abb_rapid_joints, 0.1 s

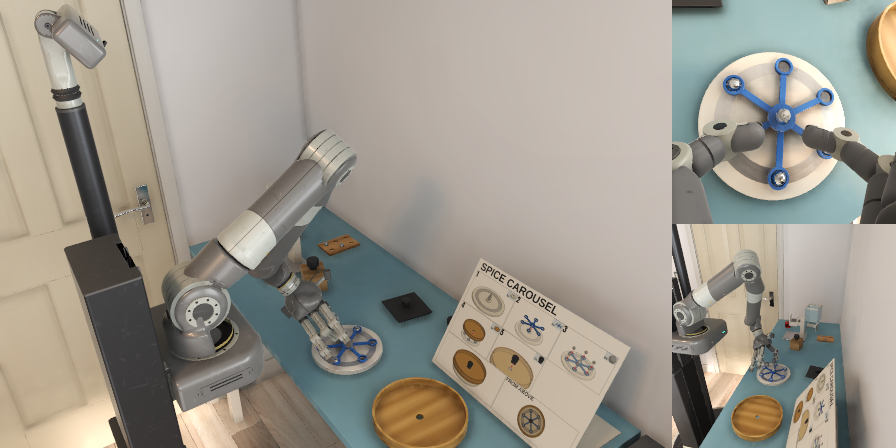R joints 6 52 47 142 100 -88 88, 434 86 64, 49 -42 -76, -44 -88 20, 33, tips 0 -29 157, 30 121 160, 0 27 160, -30 123 159. Torso joints 846. Camera -187 -1024 1073, 44 76 -47, 85 -52 -5
MoveAbsJ [6.5,51.9,46.6,141.8,99.9,-88.4,87.6], vmax, fine, tool0;
g_MoveTo 32.5;
Set_thumb [0.0,-29.2,157.1];
Set_index [30.3,121.3,160.1];
Set_middle [0.0,26.7,160.1];
Set_ring [-30.3,122.6,159.0];
Set_torso [846.4];

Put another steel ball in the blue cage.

MoveAbsJ [6.8,52.4,48.4,139.2,94.5,-88.2,80.1], vmax, fine, tool0;
g_MoveTo 32.1;
Set_thumb [0.0,-28.9,157.3];
Set_index [30.3,124.4,157.4];
Set_middle [0.0,27.4,160.5];
Set_ring [-30.3,123.6,157.6];
